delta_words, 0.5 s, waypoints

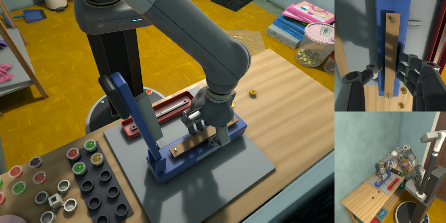R 118 581 361, -2 100 1, -52 -2 85, 39, tips 0 -32 175, 30 30 178, 0 30 178, -30 30 178. Base. Camera 686, 0 80 60, 100 0 0

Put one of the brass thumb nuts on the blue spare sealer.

R right 12 up 39 away 13 open 1t500500500i500500500m500500500r500500500 B500500500
